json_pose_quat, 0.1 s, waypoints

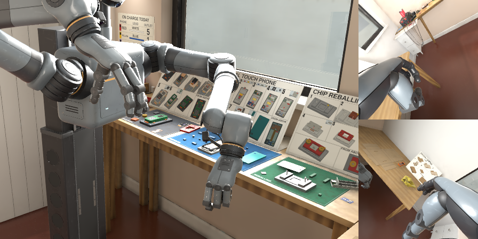R 460 -421 441, 1 0 -100, 100 0 1, 96, tips 17 -13 122, 29 106 123, 6 107 125, -18 107 121. L 569 -163 116, 1 0 -100, -16 99 0, 3, tips 17 -32 107, 25 -61 109, 6 -43 75, -13 -40 67. Base. Camera 966 -1014 667, -49 81 -32, 85 53 3
{"right": {"position": [0.460, -0.421, 0.441], "rotation": [0.005, 0.706, 0.708, 0.006], "gripper": 0.096, "thumb": [0.017, -0.013, 0.122], "index": [0.029, 0.106, 0.123], "middle": [0.006, 0.107, 0.125], "ring": [-0.018, 0.107, 0.121]}, "left": {"position": [0.569, -0.163, 0.116], "rotation": [0.007, -0.080, 0.997, -0.001], "gripper": 0.003, "thumb": [0.017, -0.032, 0.107], "index": [0.025, -0.061, 0.109], "middle": [0.006, -0.043, 0.075], "ring": [-0.013, -0.040, 0.067]}, "base": [0.000, 0.000, 0.000]}

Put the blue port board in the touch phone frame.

{"right": {"position": [0.467, -0.421, 0.437], "rotation": [0.000, 0.707, 0.707, 0.000]}, "left": {"position": [0.574, -0.163, 0.112], "rotation": [0.006, -0.076, 0.997, -0.003], "thumb": [0.017, -0.033, 0.107], "index": [0.025, -0.060, 0.109], "middle": [0.006, -0.044, 0.075], "ring": [-0.013, -0.041, 0.066]}, "base": [0.066, 0.000, 0.001]}
